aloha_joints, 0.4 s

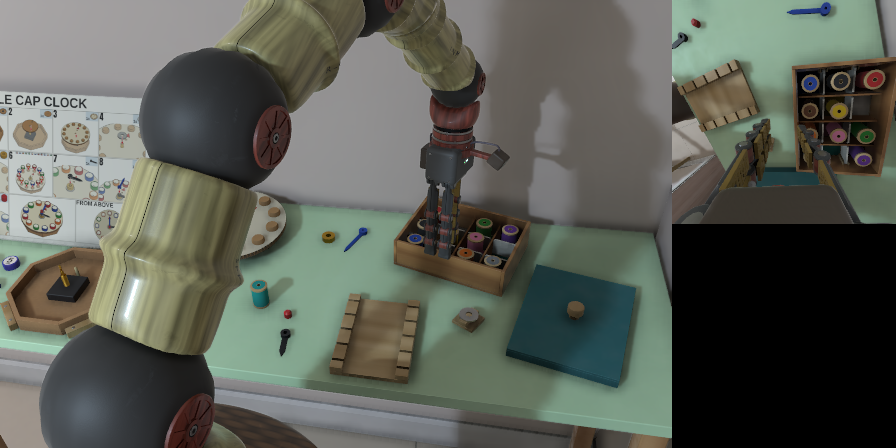R joints 10 43 25 64 -2 56 -87, 692 -120 106, -16 -1 -99, 97 -19 -15, 43. Torso joints 277. Base. Camera -217 -280 843, 74 29 -61, 33 -94 -5
[0.167, 0.754, 0.445, 1.117, -0.038, 0.974, -1.527, 0.32, 0.277, 0.000, 0.000, 0.000]

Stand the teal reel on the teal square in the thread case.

[0.036, 0.588, 0.549, 1.309, -0.006, 0.799, -1.393, 0.32, 0.277, 0.000, 0.000, 0.000]
